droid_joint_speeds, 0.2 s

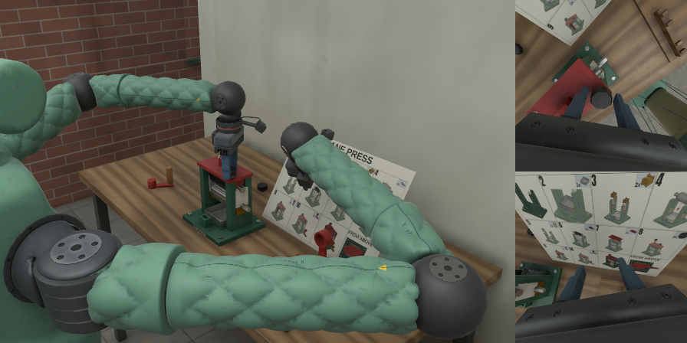R joints 96 65 -86 125 -112 76 58, 737 -292 204, 57 6 -82, 9 -100 -1, 58. L joints 99 26 -87 107 -81 95 12, 683 -43 205, 0 1 -100, -94 -34 0, 47. Torso joints 568. Base. Camera -270 -845 784, 73 54 -42, 60 -80 0

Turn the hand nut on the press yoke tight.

[0.00, 0.00, 0.00, 0.00, 0.00, 0.00, 0.00, 0.47, 0.07, 0.00, -0.08, 0.00, 0.05, -0.07, 2.06, 0.58, 0.000, 0.000, 0.000, 0.00]
